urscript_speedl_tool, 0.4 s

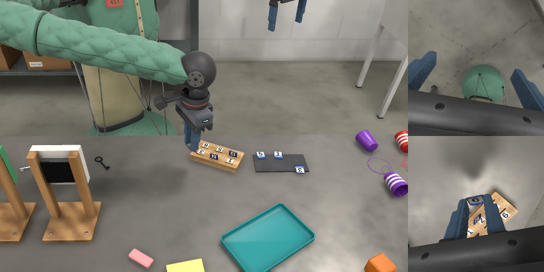R -26 586 689, -7 100 -3, -49 -1 87, 23. L 258 401 1051, 0 100 0, -81 0 -59, 110. Camera 681, 1 63 77, 100 -1 0

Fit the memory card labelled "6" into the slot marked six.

speedl(in_tool([-0.054, 0.032, -0.005, 0.08, 0.54, -0.44]), a=5) # right
rq_move(255) # right
speedl(in_tool([0.000, -0.001, 0.000, 0.00, 0.00, 0.00]), a=5) # left
rq_move(0) # left
